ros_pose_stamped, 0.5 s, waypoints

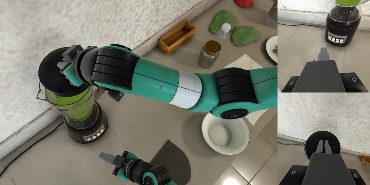R 504 203 456, 73 10 -67, 15 -99 1, 6. L 343 259 105, 74 28 -61, 35 -94 0, 0. Camera 169 285 919, 31 -32 -90, -67 -74 4
right_pose: {position: {x: 0.5035, y: 0.2035, z: 0.4559}, orientation: {x: -0.912, y: -0.068, z: -0.403, w: 0.027}}
right_gripper: {position: 0.0056}
left_pose: {position: {x: 0.3433, y: 0.2585, z: 0.1052}, orientation: {x: -0.884, y: -0.161, z: -0.432, w: 0.079}}
left_gripper: {position: 0.0000}

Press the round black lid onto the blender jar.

right_pose: {position: {x: 0.5018, y: 0.2213, z: 0.4493}, orientation: {x: -0.909, y: -0.079, z: -0.407, w: 0.035}}
right_gripper: {position: 0.0001}
left_pose: {position: {x: 0.3433, y: 0.2582, z: 0.1051}, orientation: {x: -0.884, y: -0.160, z: -0.431, w: 0.078}}
left_gripper: {position: 0.0003}
